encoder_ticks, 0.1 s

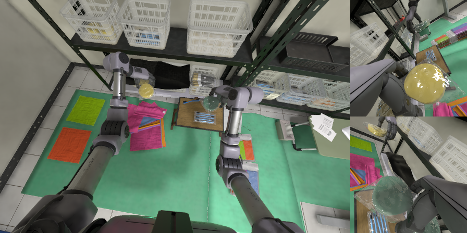R joints 26 1 99 23 -92 -28, 580 -212 539, 2 2 -100, 81 59 3, 72, tips 16 0 124, 24 87 125, 5 88 126, -14 83 122, -36 83 109. L joints 47 6 64 41 -97 -63, 645 220 545, 1 -3 -100, -35 94 -3, 74, tips 15 2 124, 24 -87 125, 5 -87 125, -14 -83 122, -36 -83 109. Torso joints 70. Base. Camera 216 5 1157, 36 3 -93, 8 -100 0
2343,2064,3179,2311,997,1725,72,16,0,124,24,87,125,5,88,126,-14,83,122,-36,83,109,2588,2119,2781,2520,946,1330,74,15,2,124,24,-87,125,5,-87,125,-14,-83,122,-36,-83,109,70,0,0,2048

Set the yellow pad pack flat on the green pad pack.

2351,2065,3187,2311,981,1731,57,15,4,124,24,84,125,5,87,125,-14,81,122,-36,81,109,2593,2120,2792,2522,934,1340,59,15,-5,124,24,-84,126,5,-87,125,-14,-81,122,-35,-82,109,45,0,0,2048
